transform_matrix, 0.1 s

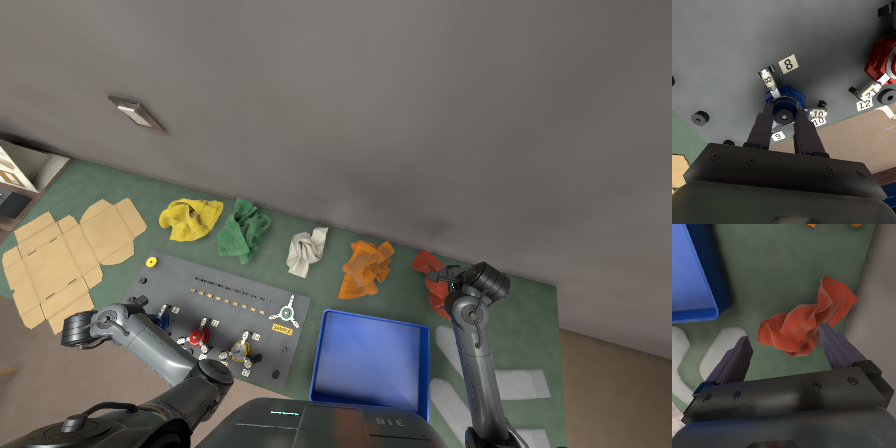R 299 -330 144, 0 0 -100, 100 0 0, 94. L 137 617 56, 0 0 -100, -75 -67 0, 31. Base. Camera 216 4 869, 36 2 -93, 7 -100 0
right matrix: 0.004 1.000 -0.003 0.299 1.000 -0.004 -0.001 -0.330 -0.001 -0.003 -1.000 0.144; gripper: 0.094
left matrix: 0.666 -0.746 0.005 0.137 -0.746 -0.666 0.001 0.617 0.002 -0.004 -1.000 0.056; gripper: 0.031
base: 0.000 0.000 0.000

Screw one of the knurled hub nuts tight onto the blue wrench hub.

left matrix: 0.665 -0.747 0.004 0.137 -0.747 -0.665 0.000 0.617 0.002 -0.003 -1.000 0.056; gripper: 0.000
